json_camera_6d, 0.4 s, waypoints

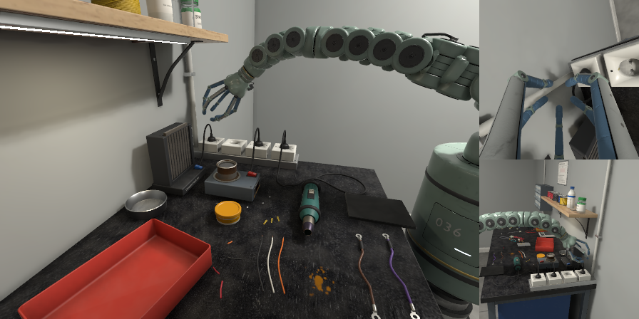R -115 -186 932, -66 53 53, -16 59 -79, 49, tips 0 -31 191, 30 -10 191, 18 25 191, -18 25 191, -29 -10 191. Camera 386, -1 -92 -40
{"arm": {"position": [-0.115, -0.186, 0.932], "rotation": [0.731, 0.608, 0.309, -0.156, 0.590, -0.792], "gripper": 0.049, "thumb": [0.000, -0.031, 0.191], "index": [0.030, -0.010, 0.191], "middle": [0.018, 0.025, 0.191], "ring": [-0.018, 0.025, 0.191], "little": [-0.029, -0.010, 0.191]}}

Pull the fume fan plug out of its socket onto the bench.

{"arm": {"position": [-0.115, -0.139, 0.952], "rotation": [0.733, 0.607, 0.308, -0.156, 0.590, -0.792], "gripper": 0.050, "thumb": [0.000, -0.031, 0.192], "index": [0.030, -0.010, 0.191], "middle": [0.018, 0.025, 0.191], "ring": [-0.018, 0.025, 0.191], "little": [-0.030, -0.010, 0.192]}}
